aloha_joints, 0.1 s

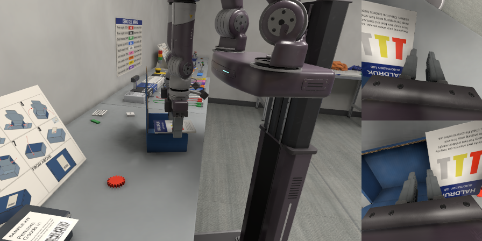R joints -18 13 73 93 19 2 -1, 285 -115 138, -1 1 -100, 1 100 1, 22. L joints -35 30 50 100 65 0 -30, 285 30 135, 0 0 -100, 0 100 0, 23. Torso joints 877. Base. Camera 412 798 478, -16 -92 -36, -99 15 6
[-0.618, 0.524, 0.881, 1.739, 1.129, 0.002, -0.515, 0.24, -0.306, 0.230, 1.267, 1.625, 0.335, 0.029, -0.016, 0.24, 0.877, 0.000, 0.000, 0.000]

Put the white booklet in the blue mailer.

[-0.620, 0.485, 0.929, 1.694, 1.130, 0.030, -0.518, 0.28, -0.312, 0.178, 1.333, 1.565, 0.351, 0.067, -0.026, 0.27, 0.877, 0.000, -0.002, 0.000]
